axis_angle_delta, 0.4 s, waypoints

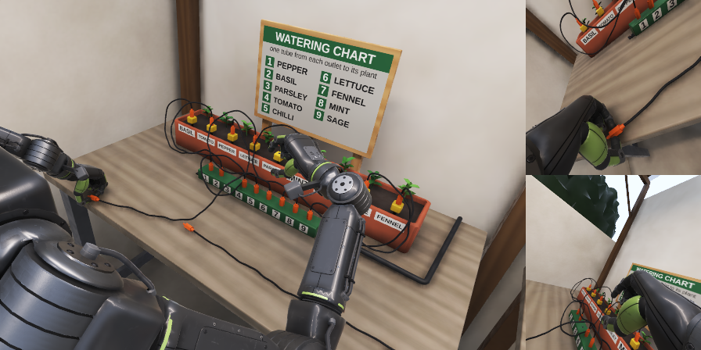R 561 -121 253, 21 73 -65, 42 53 74, 22, tips 15 21 125, 15 73 125, 7 44 75, -10 40 66, -22 39 60. L 385 361 -5, -1 0 -100, -98 -19 1, 8, tips 17 -24 105, 19 -52 106, 6 -44 72, -10 -40 64, -21 -39 58. Base. Camera -23 -470 664, 70 45 -56, 58 -81 8

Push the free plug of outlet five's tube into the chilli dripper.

right position: 0.0 0.0 0.0; gripper: 2.2; thumb: 0.0 0.0 0.0; index: 0.0 0.0 0.0; middle: 0.0 0.0 0.0; ring: 0.0 0.1 0.0; little: 0.0 -0.1 0.0
left position: 0.0 0.0 0.0; gripper: 0.0; thumb: 0.0 -0.7 -0.1; index: 0.1 0.7 -0.3; middle: 0.0 0.0 -0.4; ring: 0.0 0.0 -0.4; little: 0.0 0.0 -0.4
base: 0.0 0.0 0.0
